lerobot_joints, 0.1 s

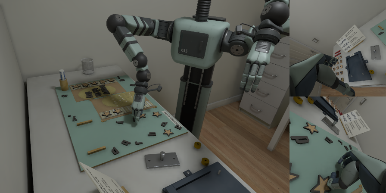R joints 104 27 49 115 36 35 -31, 478 -88 29, 0 0 -100, 95 31 0, 19, tips 14 17 91, 14 61 92, 5 36 62, -8 33 55. L joints 153 52 53 105 70 -11 -40, 504 295 347, 0 0 -100, -100 0 0, 81, tips 13 10 103, 18 -89 104, 3 -89 105, -11 -90 102. Torso joints 745. Base. Camera 1115 298 584, -75 -43 -50, -52 85 5
{"right_j1.pos": 104.5, "right_j2.pos": 26.7, "right_j3.pos": 49.0, "right_j4.pos": 115.0, "right_j5.pos": 35.7, "right_j6.pos": 34.8, "right_j7.pos": -31.1, "right_grip.pos": 23, "right_thumb_x.pos": 13.5, "right_thumb_y.pos": 17.3, "right_thumb_z.pos": 90.6, "right_index_x.pos": 13.7, "right_index_y.pos": 60.9, "right_index_z.pos": 91.6, "right_middle_x.pos": 5.2, "right_middle_y.pos": 36.4, "right_middle_z.pos": 61.8, "right_ring_x.pos": -8.2, "right_ring_y.pos": 33.5, "right_ring_z.pos": 54.9, "left_j1.pos": 152.6, "left_j2.pos": 51.7, "left_j3.pos": 52.9, "left_j4.pos": 104.5, "left_j5.pos": 70.2, "left_j6.pos": -11.0, "left_j7.pos": -40.3, "left_grip.pos": 100, "left_thumb_x.pos": 12.6, "left_thumb_y.pos": 10.3, "left_thumb_z.pos": 103.3, "left_index_x.pos": 17.7, "left_index_y.pos": -89.0, "left_index_z.pos": 104.3, "left_middle_x.pos": 3.4, "left_middle_y.pos": -89.5, "left_middle_z.pos": 105.3, "left_ring_x.pos": -10.6, "left_ring_y.pos": -90.1, "left_ring_z.pos": 102.1, "t1.pos": 745.4, "forward.pos": 0.0, "left.pos": 0.0, "turn_left.pos": 0.0}

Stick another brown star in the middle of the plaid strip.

{"right_j1.pos": 103.2, "right_j2.pos": 21.3, "right_j3.pos": 50.6, "right_j4.pos": 111.0, "right_j5.pos": 29.7, "right_j6.pos": 29.5, "right_j7.pos": -41.8, "right_grip.pos": 24, "right_thumb_x.pos": 13.4, "right_thumb_y.pos": 17.4, "right_thumb_z.pos": 90.6, "right_index_x.pos": 13.6, "right_index_y.pos": 60.8, "right_index_z.pos": 91.7, "right_middle_x.pos": 5.2, "right_middle_y.pos": 36.7, "right_middle_z.pos": 62.4, "right_ring_x.pos": -8.2, "right_ring_y.pos": 33.5, "right_ring_z.pos": 55.6, "left_j1.pos": 152.6, "left_j2.pos": 51.7, "left_j3.pos": 53.0, "left_j4.pos": 104.6, "left_j5.pos": 70.2, "left_j6.pos": -11.0, "left_j7.pos": -40.3, "left_grip.pos": 100, "left_thumb_x.pos": 12.6, "left_thumb_y.pos": 10.3, "left_thumb_z.pos": 103.3, "left_index_x.pos": 17.7, "left_index_y.pos": -89.0, "left_index_z.pos": 104.3, "left_middle_x.pos": 3.4, "left_middle_y.pos": -89.5, "left_middle_z.pos": 105.3, "left_ring_x.pos": -10.6, "left_ring_y.pos": -90.1, "left_ring_z.pos": 102.1, "t1.pos": 745.4, "forward.pos": -0.2, "left.pos": -0.1, "turn_left.pos": 0.0}
